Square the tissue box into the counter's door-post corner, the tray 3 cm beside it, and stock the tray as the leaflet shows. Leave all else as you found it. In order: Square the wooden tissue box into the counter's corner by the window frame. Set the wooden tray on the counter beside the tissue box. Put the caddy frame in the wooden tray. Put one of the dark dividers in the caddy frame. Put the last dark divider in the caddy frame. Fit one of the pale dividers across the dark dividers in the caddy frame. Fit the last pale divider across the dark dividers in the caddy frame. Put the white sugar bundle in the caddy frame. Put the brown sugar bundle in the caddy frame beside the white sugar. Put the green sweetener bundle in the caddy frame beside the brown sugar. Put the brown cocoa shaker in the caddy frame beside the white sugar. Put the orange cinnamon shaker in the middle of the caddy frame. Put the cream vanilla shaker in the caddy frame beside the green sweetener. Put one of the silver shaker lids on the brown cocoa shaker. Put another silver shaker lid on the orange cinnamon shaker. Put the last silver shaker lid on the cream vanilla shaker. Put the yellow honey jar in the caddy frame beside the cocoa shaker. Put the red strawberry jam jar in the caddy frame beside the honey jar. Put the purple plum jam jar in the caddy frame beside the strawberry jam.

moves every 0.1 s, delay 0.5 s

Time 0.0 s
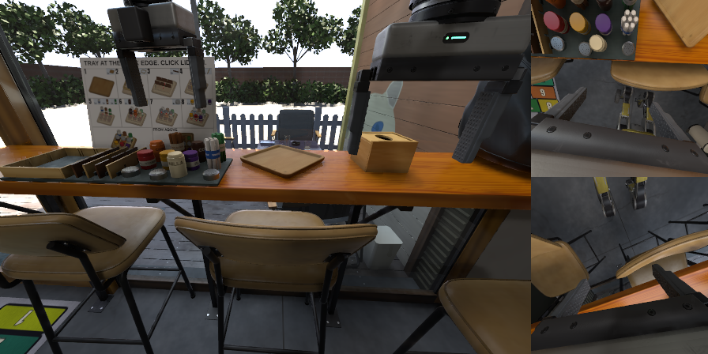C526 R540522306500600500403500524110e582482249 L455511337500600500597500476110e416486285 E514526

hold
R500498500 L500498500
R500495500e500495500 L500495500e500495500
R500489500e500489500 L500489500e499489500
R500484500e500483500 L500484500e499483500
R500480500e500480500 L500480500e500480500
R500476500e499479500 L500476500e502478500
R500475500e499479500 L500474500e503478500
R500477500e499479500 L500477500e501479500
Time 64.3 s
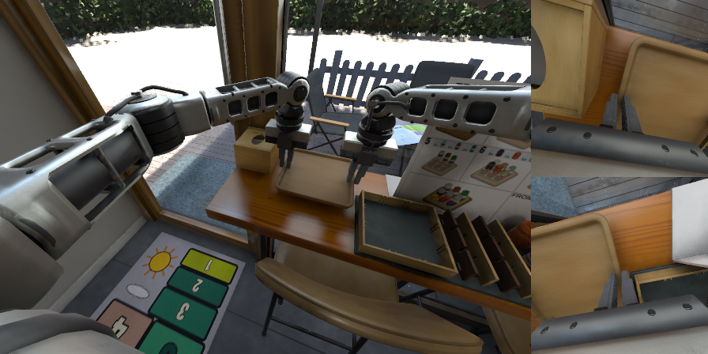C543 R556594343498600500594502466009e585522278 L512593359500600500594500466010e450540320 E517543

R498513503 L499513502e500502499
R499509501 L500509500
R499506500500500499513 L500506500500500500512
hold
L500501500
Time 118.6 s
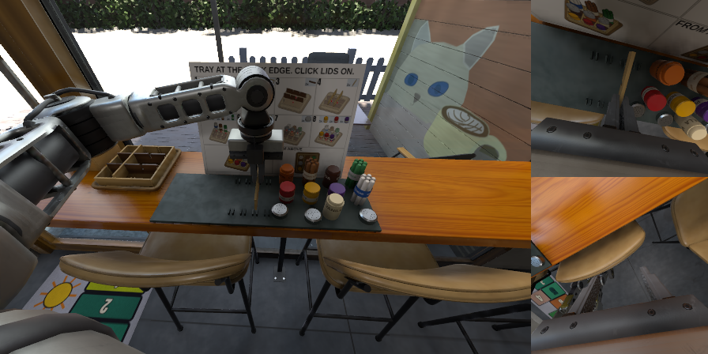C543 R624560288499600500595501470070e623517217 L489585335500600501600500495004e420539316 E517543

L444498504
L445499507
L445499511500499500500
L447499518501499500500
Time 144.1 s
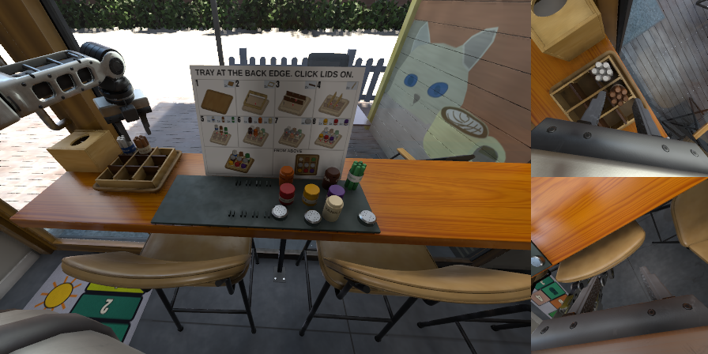C543 R624562288500600500595500470070e624517216 L400579378483597520575500566048e391531298 E517543

L553502467499516499500e502498502
L556503473499516500500e509495511
L559502479499516500500
L561501486499516499500
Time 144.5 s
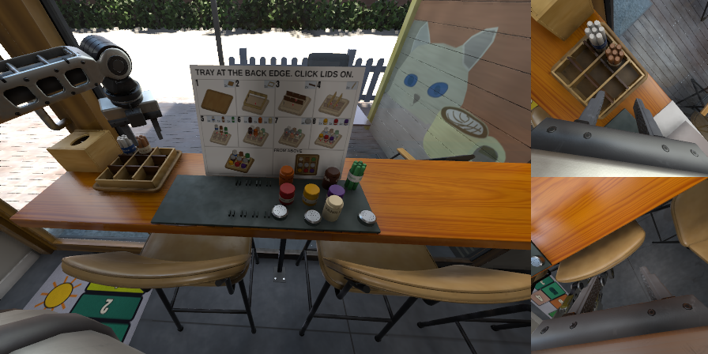C543 R624562288500600500595500470070e624517216 L417576363486596523586500550052e385531291 E517543

L562501491499516499500
L562502496500516500500
L562501500500515500500e541495531
L562500502500515499500e543496528
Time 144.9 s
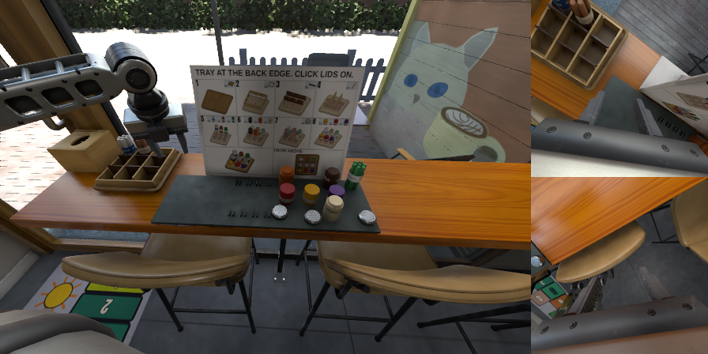C543 R624562288500600500595500470070e624517216 L436576351491596525595500532052e386530292 E517543

L562500501500515499500e546497525
L562501501500515500500e549497522
L562501501500515500500
L562501501500515499500
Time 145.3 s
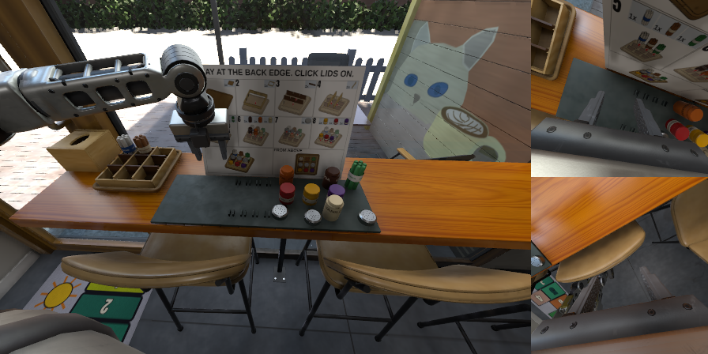C543 R624562288500600500595500470070e624517216 L466577347498596526600501506052e398529304 E517543

L562501501500515499500
L562500501500515499500
L562500501500516499500e555500502
L562500501501515500500e556499497
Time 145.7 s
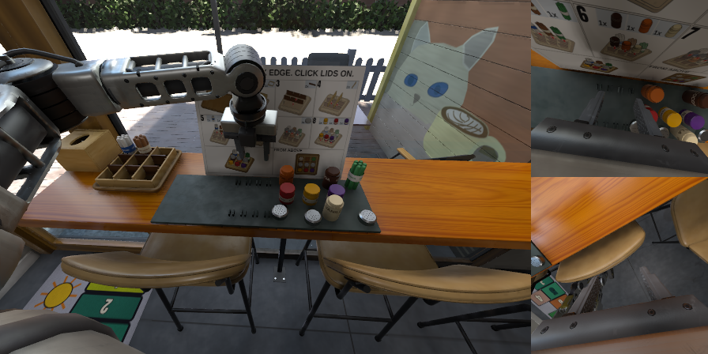C543 R624562288500600500595500470070e624517216 L490577347503597526599501486052e419527315 E517543

L561500501501515500500e557498492
L561501501500515499500
L557500502501514499500
L547500501501511499500
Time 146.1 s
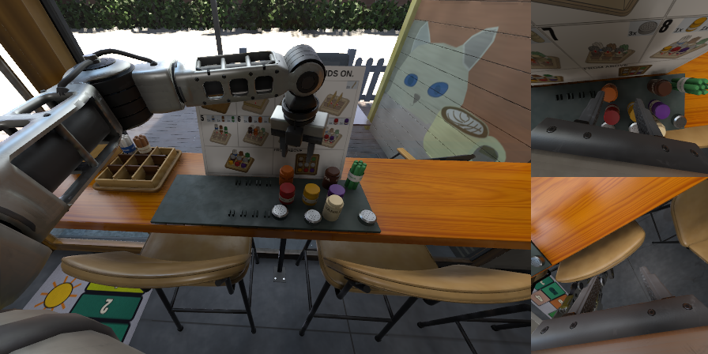C543 R624562288500600500595500470070e624517216 L517577348509597524593500464052e441528320 E517543

L534500501501509499500
L521500502500506499500
L512500502500503500500
L505500501
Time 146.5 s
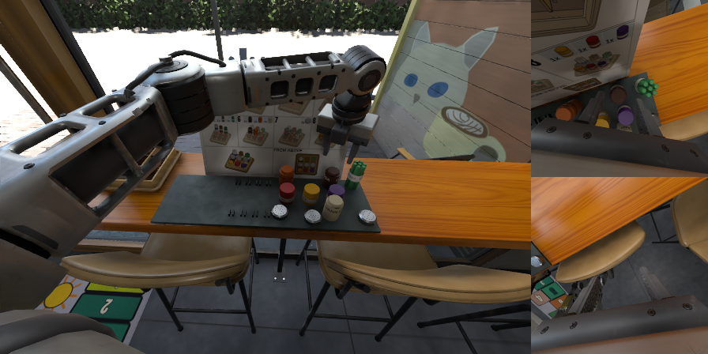C543 R624562288500600500595500470070e624517216 L547577348514597520581500442052e467528317 E517543

hold
hold
hold
hold
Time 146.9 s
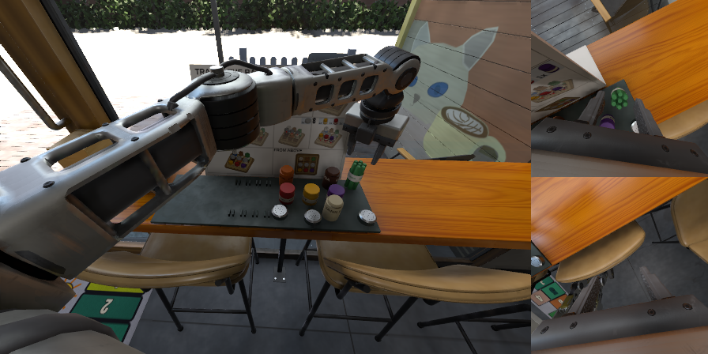C543 R624562288500600500595500470070e624517216 L560577348517597519574500433052e484529309 E517543

hold
L498509498
L495517496
L496521496
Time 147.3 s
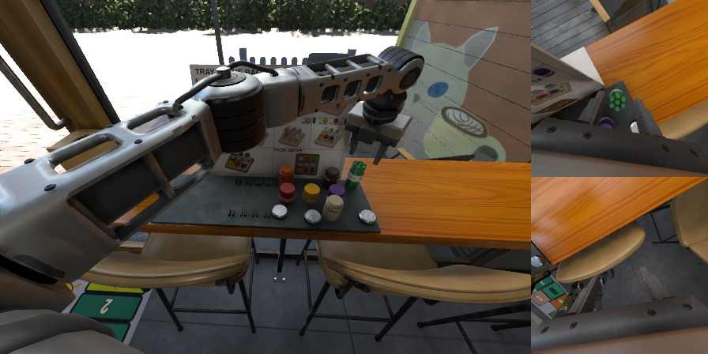C543 R624562288500600500595500470070e624517216 L561577348517597519574500433052e486529308 E517543

L498519499
L500513499
L500507500500500500460
L500503500500500500460
L500501500500500500460
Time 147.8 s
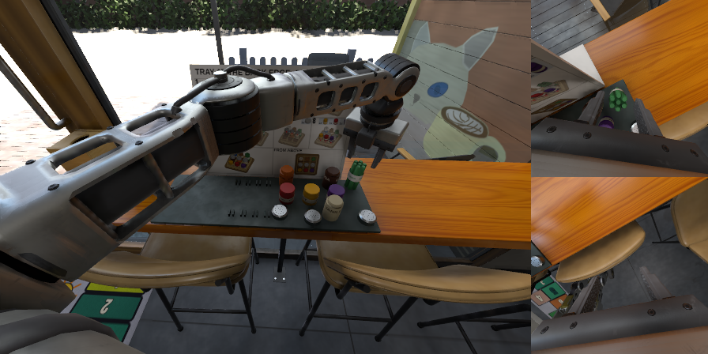C543 R624562288500600500595500470070e624517216 L560581347517597519574500433052e484531309 E517543

hold
hold
hold
L500499500
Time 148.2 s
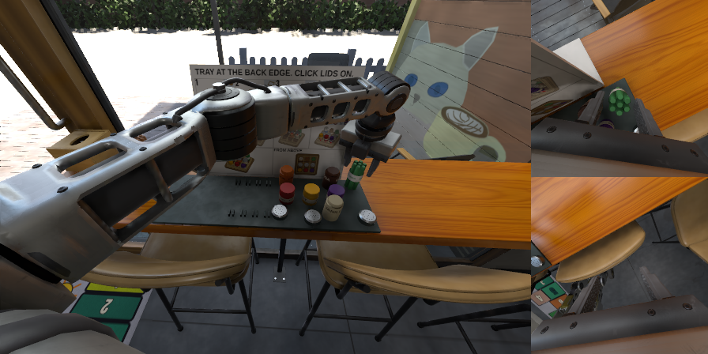C543 R624562288500600500595500470070e624517216 L559587347517597519574500433052e483534310 E517543

L500490500
L499478501
L496464500e495478501
L490458500500499500500
L472468500500493500500
L453483500500487500500
L440494501500484500500
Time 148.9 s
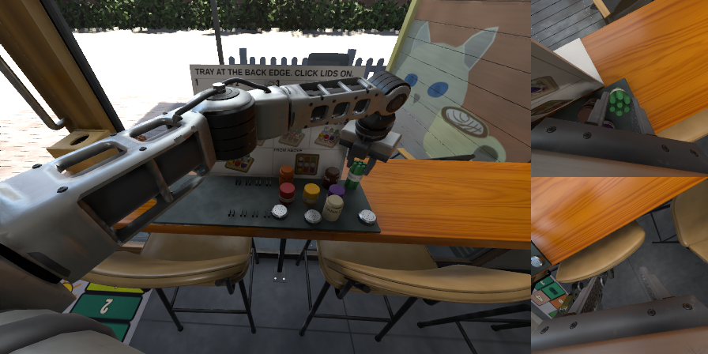C543 R624562288500600500595500470070e624517216 L559585347517597519574500433036e483534310 E517543

L435499500499483500500e438497516
L434501500499482500500e439498510
L434501500499482500500e440499504
L433501499499483501500e443502499
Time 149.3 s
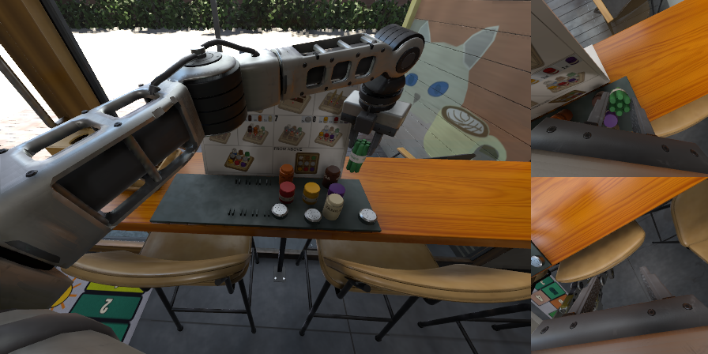C543 R624561288499600500595501470070e623517217 L553570347516597520577500436036e476524313 E517543

L433501499499483501500e444501494
L434501500500483500500e444501489
L434501500500483500500e445503485
L434501499499483501500e447503481
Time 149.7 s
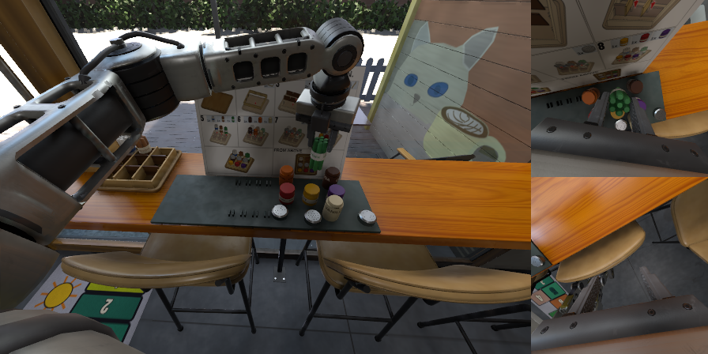C543 R624562288499600500595501470070e624517216 L527569347512596524590500457036e450524320 E517543

L434501499499482501500e452502478
L434500500500482500500
L433500500500483500500
L434501503499483501500
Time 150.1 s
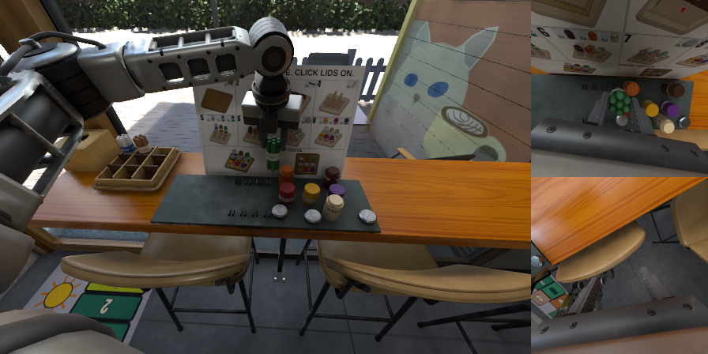C543 R624561288499600500595501470070e624517216 L498568347506596526598500481036e425523317 E517543

L436502508499482501500
L438504516500481501500
L440505525500481500500
L446507534500482500500e493502492
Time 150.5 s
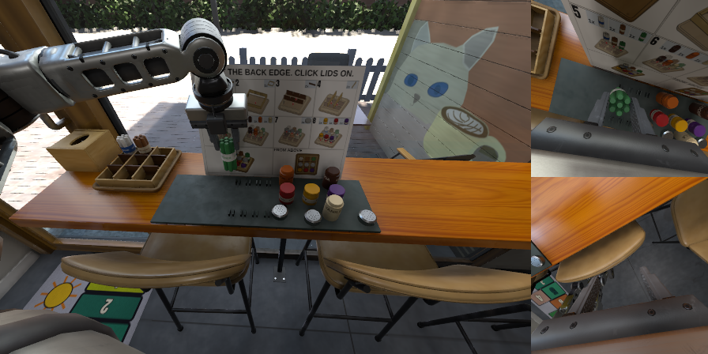C543 R624562288499600500595501470070e624517216 L474569347500597526600500503036e403525308 E517543

L452508540500482501500e502499502
L458508544501483501500e509499510
L464508545501485501500e515500516
L473507537501488501500
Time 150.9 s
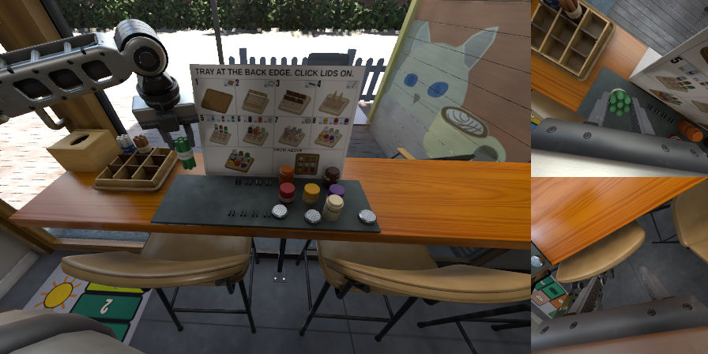C543 R624562288499600500595501470070e624517216 L442570350492597524595500533036e389528295 E517543

L482505526501492500500
L491502516501495500500
L496501509
hold
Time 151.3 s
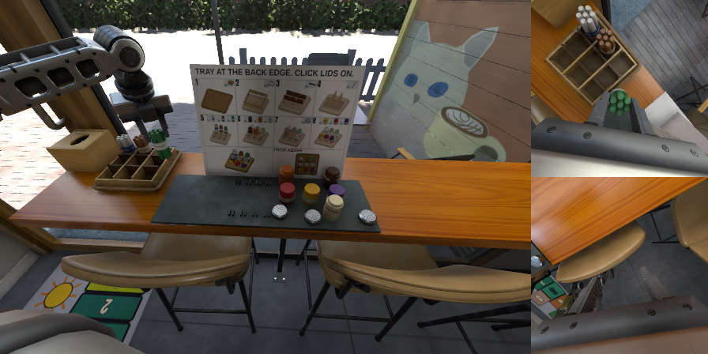C543 R624562288500600500595500470070e624517216 L421573366486597521582500557036e389529295 E517543

hold
hold
hold
hold
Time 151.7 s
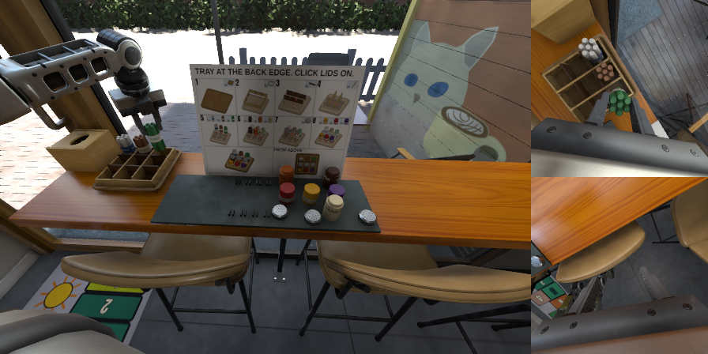C543 R624562288500600500595500470070e624517216 L412575378483597519574500567036e394529301 E517543

L500507500
L499514500
L499520500
L500521501
L501518500
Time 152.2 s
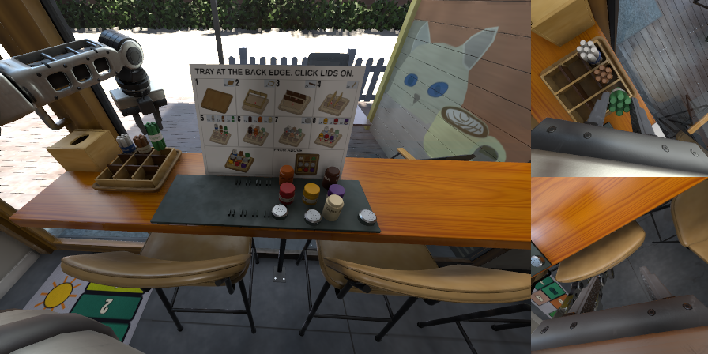C543 R624562288500600500595500470070e624517216 L411575379483597519574500568036e395529301 E517543

L501512500
L500507500
L500504500500499500512
hold
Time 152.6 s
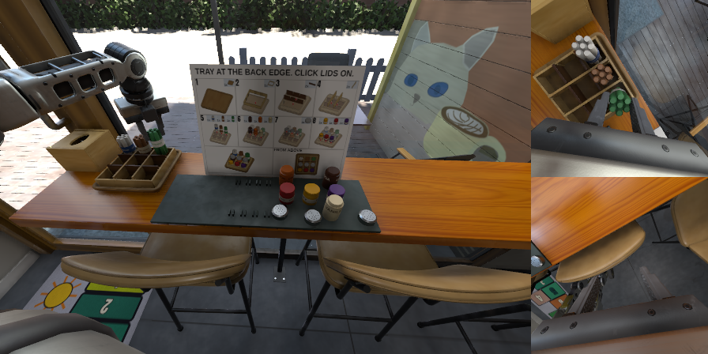C543 R624562288500600500595500470070e624517216 L411581379483597519574500568036e395531301 E517543

hold
hold
L500498500
L500490500
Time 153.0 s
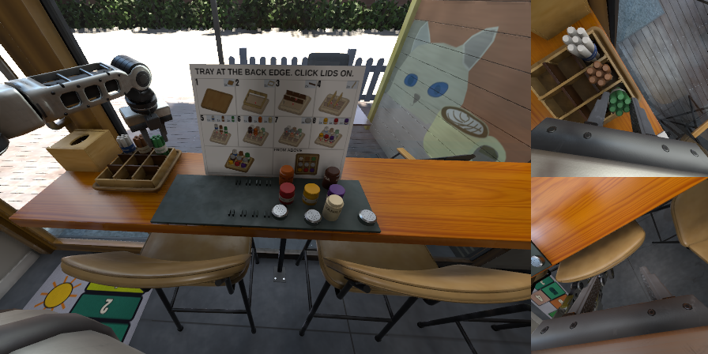C543 R624562288500600500595500470070e624517216 L411587379483597519574500568037e395533301 E517543

L501481499
L506474492500501500500
L512474482
L523486468500501500500e487493487
L532499457500502500504
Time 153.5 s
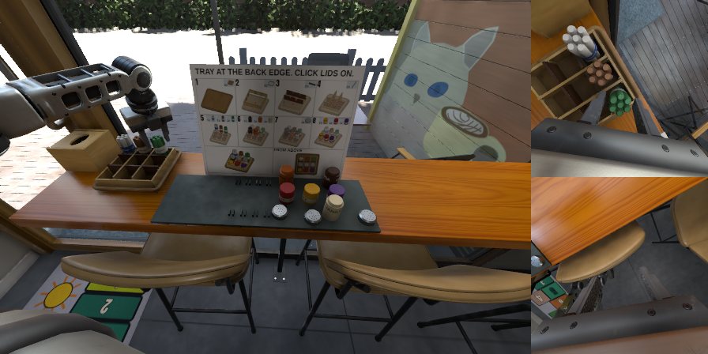C543 R624562288500600500595500470070e624517216 L411587379482597519573500568048e395533301 E517543

L537506452499502500500
L541507454499502500500
L547507461499502500500
L553506469499502500500
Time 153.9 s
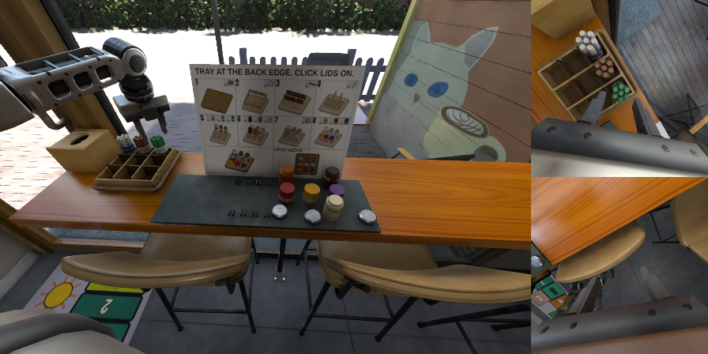C543 R624562288500600500595500470070e624517216 L414577375483597519574500568048e393530300 E517543

L558505479499502500500e524496524
L561504489499502499500
L562503496500503499500
L562504499
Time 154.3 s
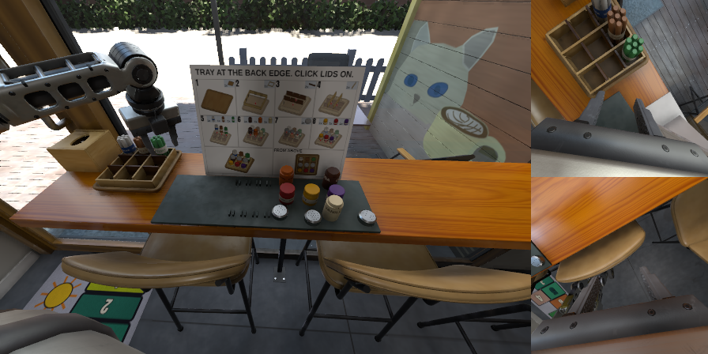C543 R624562288500600500595500470070e624517216 L429578357483596520576500565052e388531294 E517543

L562503501500502500500
L562503502500502500500e554499524
L562502502500503499500e556498519
L561502502e557498514
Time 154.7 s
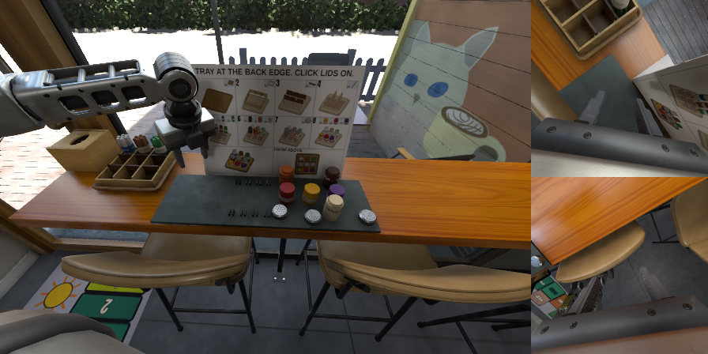C543 R624561288500600500595500470070e624517216 L453579347483596520578500563052e398529304 E517543

L562502502500502499500
L562502502500503500500
L562503501500503500500
L562503502501502499500
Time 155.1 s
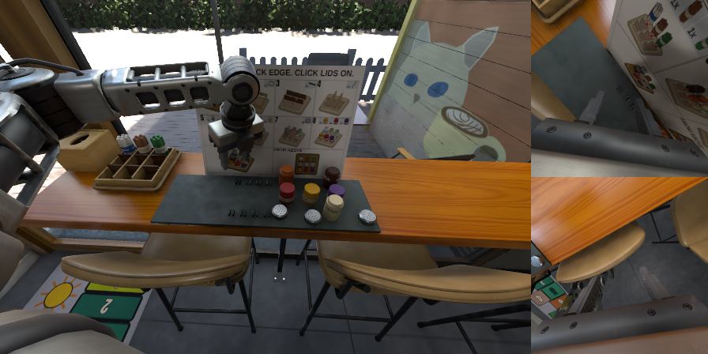C543 R624562288500600500595500470070e624517216 L480581347484596521580500561052e420530316 E517543

L560502502501502499500
L557502502501503499500e560498482
L547502502
L534501502
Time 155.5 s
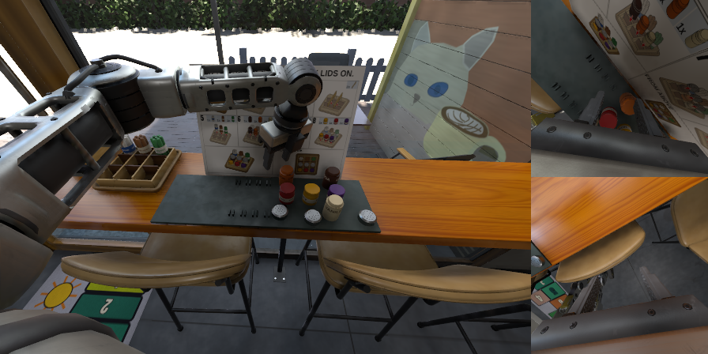C543 R624562288500600500595500470070e624517216 L504582348485597521581501558052e445530320 E517543

L520501502500501500500
L511500502
L505500501
hold
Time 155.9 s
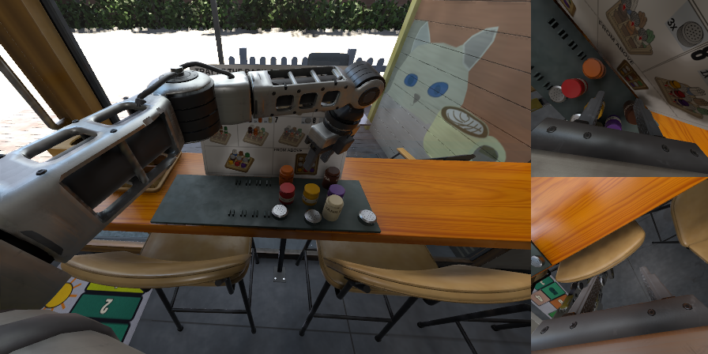C543 R624562288500600500595500470070e624517216 L533583348485597521583501555052e472530315 E517543

hold
hold
hold
L498508499
